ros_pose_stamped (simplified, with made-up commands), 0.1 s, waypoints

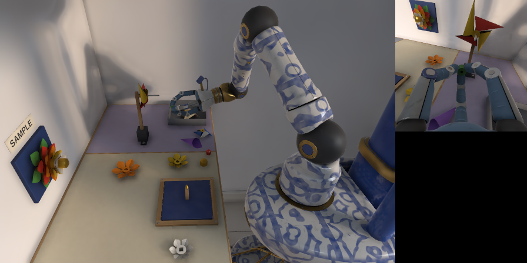R 414 -371 153, 97 13 -20, 4 -92 -40, 12, tips 0 -13 146, 14 8 146, -11 6 146. Base. Camera 413 467 660, -8 -80 -59, -100 10 0
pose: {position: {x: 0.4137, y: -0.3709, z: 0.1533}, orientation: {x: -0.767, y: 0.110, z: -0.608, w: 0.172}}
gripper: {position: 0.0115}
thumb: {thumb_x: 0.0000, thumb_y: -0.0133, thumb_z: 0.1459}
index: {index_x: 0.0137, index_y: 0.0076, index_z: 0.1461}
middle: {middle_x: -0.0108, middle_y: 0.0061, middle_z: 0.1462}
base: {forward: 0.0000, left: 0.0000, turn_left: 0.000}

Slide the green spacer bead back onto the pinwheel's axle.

pose: {position: {x: 0.4215, y: -0.3798, z: 0.1576}, orientation: {x: -0.705, y: 0.180, z: -0.666, w: 0.163}}
gripper: {position: 0.0000}
thumb: {thumb_x: 0.0000, thumb_y: -0.0042, thumb_z: 0.1414}
index: {index_x: 0.0006, index_y: 0.0012, index_z: 0.1385}
middle: {middle_x: 0.0021, middle_y: -0.0009, middle_z: 0.1386}
base: {forward: -0.0004, left: -0.0005, turn_left: 0.000}
